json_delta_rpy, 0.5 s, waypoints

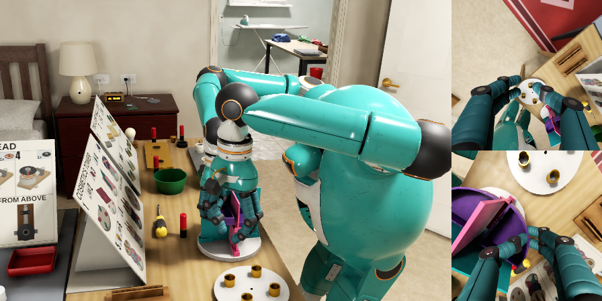R 415 63 940, 4 2 -100, 71 70 4, 0, tips 0 -5 144, 12 8 146, -12 8 146. L 452 390 1101, 1 -1 -100, 70 -71 1, 18, tips 0 18 146, 12 -17 146, -12 -17 146. Base. Camera 628 1048 1524, -22 -90 -37, -97 23 3

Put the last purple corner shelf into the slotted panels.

{"right": {"position": {"x": -5.1, "y": -6.2, "z": -5.8}, "rotation": {"roll": 0.0, "pitch": 0.4, "yaw": -0.1}, "thumb": {"thumb_x": 0.0, "thumb_y": 23.4, "thumb_z": -14.9}, "index": {"index_x": 0.0, "index_y": -21.2, "index_z": -11.2}, "middle": {"middle_x": 0.0, "middle_y": -19.9, "middle_z": -10.4}}, "left": {"position": {"x": -0.3, "y": -0.1, "z": -0.7}, "grip": 0.15, "thumb": {"thumb_x": 0.0, "thumb_y": 0.8, "thumb_z": -0.6}, "index": {"index_x": 0.0, "index_y": 0.0, "index_z": -0.3}, "middle": {"middle_x": 0.0, "middle_y": 0.0, "middle_z": -0.3}}, "base": {"forward": 0.1, "left": 0.2, "turn_left": 0.0}}
